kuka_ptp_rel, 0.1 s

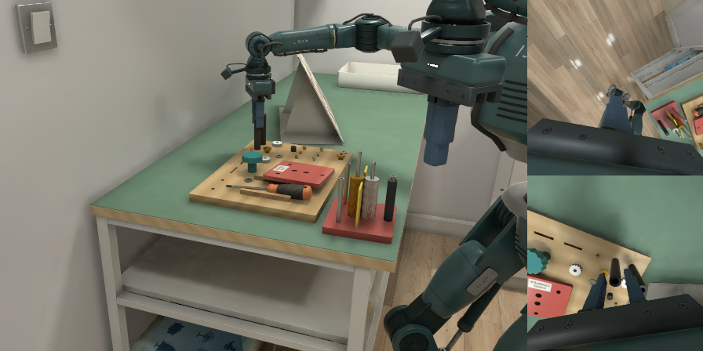R joints 94 66 -100 68 -86 85 -4, 493 -514 903, 0 0 -100, 11 -99 0, 31. L joints 129 63 -104 108 -67 105 64, 389 306 1104, 0 0 -100, 32 -95 0, 0. Torso joints 357. Base. Camera 673 837 1310, -13 -91 -39, -99 14 1

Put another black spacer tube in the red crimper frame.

R: GRIP(10.4)
L: GRIP(0.3)
